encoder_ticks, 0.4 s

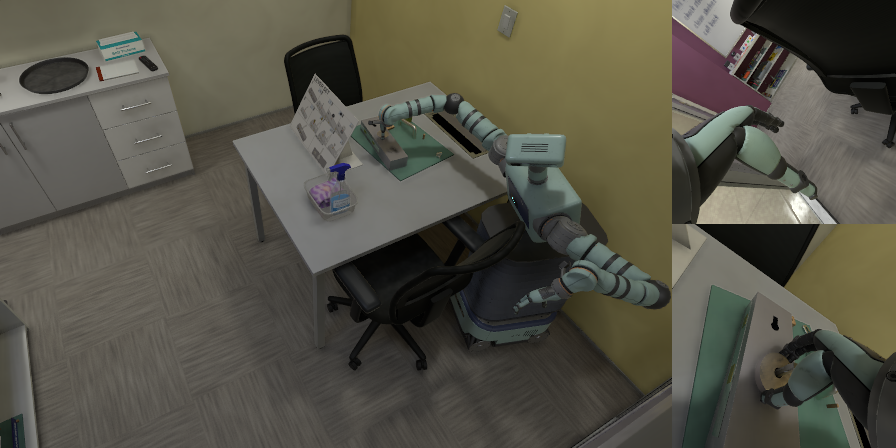R joints 105 91 -92 74 111 -115 149, 558 -598 83, 1 1 -100, -27 -96 -1, 49, tips 12 8 105, 20 70 105, 5 70 105. L joints -49 65 94 133 127 -88 39, 326 456 174, 0 0 -100, -100 0 0, 81, tips 13 10 103, 18 -89 104, 3 -89 105. Torso joints 83. Base. Camera 1088 1104 1440, -12 -65 -75, -99 16 2
3244,3086,996,2888,3308,743,3742,49,12,8,105,20,70,105,5,70,105,1485,2786,3117,3565,3494,1051,2490,81,13,10,103,18,-89,104,3,-89,105,83,0,0,2048

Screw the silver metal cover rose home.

3269,3004,945,2752,3437,627,3919,34,16,27,102,19,62,104,5,61,103,1486,2787,3110,3567,3488,1054,2490,81,13,10,103,18,-89,104,3,-89,105,85,0,0,2048
